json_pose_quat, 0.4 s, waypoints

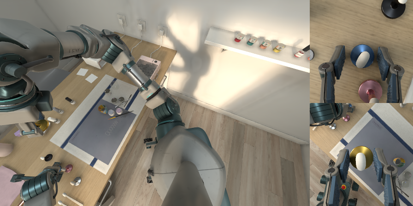R 469 -168 1137, 49 13 -86, 24 -97 -1, 36. L 690 -39 768, 50 -15 -85, -27 -96 1, 49. Base. Head -97 65. Camera 165 -63 1411, -6 -43 -90, -99 12 1
{"right": {"position": [0.469, -0.168, 1.137], "rotation": [0.035, -0.958, -0.117, -0.259], "gripper": 0.036}, "left": {"position": [0.690, -0.039, 0.768], "rotation": [0.042, 0.954, -0.129, 0.269], "gripper": 0.049}, "base": [0.000, 0.000, 0.000], "head": [-1.695, 1.127]}

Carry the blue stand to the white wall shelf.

{"right": {"gripper": 0.000}, "left": {"position": [0.690, -0.038, 0.769], "gripper": 0.008}}
